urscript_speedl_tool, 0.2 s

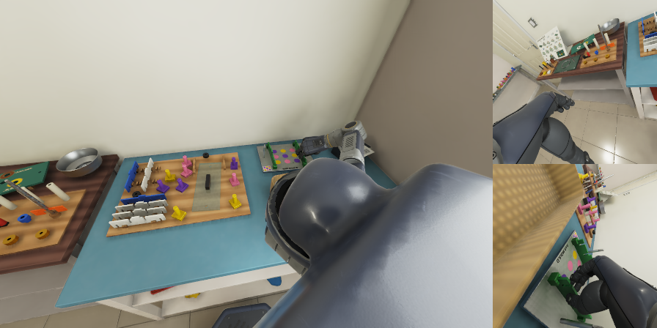R 271 559 637, -12 86 50, -99 -5 -16, 8, tips 15 35 125, 24 58 126, 6 58 125, -10 43 56, -22 42 51. L -497 319 -193, 0 100 0, 79 0 -62, 96, tips 15 12 123, 21 -106 124, 4 -106 125, -13 -107 122, -28 -104 102. Base. Head -52 44. Camera 602, 0 70 72, 100 0 0

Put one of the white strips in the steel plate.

speedl(in_tool([-0.019, 0.003, -0.030, 0.00, 0.00, 0.00]), a=5) # right
rq_move(222) # right
set_thumb([0.000, 0.000, 0.000]) # right
set_index([0.000, 0.000, 0.000]) # right
set_middle([0.000, 0.000, 0.000]) # right
set_ring([0.002, -0.002, 0.018]) # right
set_little([-0.002, -0.005, 0.014]) # right
speedl(in_tool([0.000, 0.000, 0.000, 0.00, 0.00, 0.00]), a=5) # left
rq_move(0) # left
set_thumb([0.000, 0.000, 0.000]) # left
set_index([0.000, 0.000, 0.000]) # left
set_middle([0.000, 0.000, 0.000]) # left
set_ring([0.000, 0.000, 0.000]) # left
set_little([0.000, 0.000, 0.000]) # left
set_base([0.000, 0.000, 0.00])
set_head([0.00, 0.00])
